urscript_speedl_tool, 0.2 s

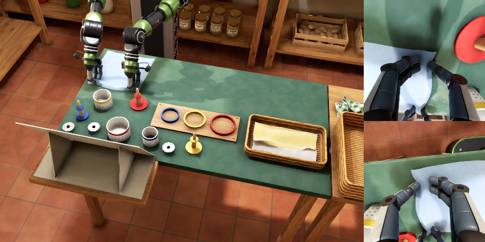R -380 1170 1238, 0 100 0, 23 0 97, 16, tips 0 -17 146, 12 16 146, -12 16 146. L -201 1170 1193, 0 100 0, -22 0 -97, 13, tips 0 15 145, 12 -15 146, -12 -15 147. Base. Camera 1187, 1 76 65, 100 -1 0

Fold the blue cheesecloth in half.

speedl(in_tool([0.004, 0.014, 0.004, 0.00, 0.00, 0.00]), a=5) # right
rq_move(239) # right
set_thumb([0.000, 0.015, 0.001]) # right
set_index([0.000, -0.011, 0.000]) # right
set_middle([0.000, -0.011, 0.000]) # right
speedl(in_tool([0.003, -0.010, 0.002, 0.00, 0.00, 0.00]), a=5) # left
rq_move(247) # left
set_thumb([0.000, -0.015, 0.001]) # left
set_index([0.000, 0.015, -0.001]) # left
set_middle([0.000, 0.011, -0.001]) # left
set_base([0.000, 0.000, 0.00])
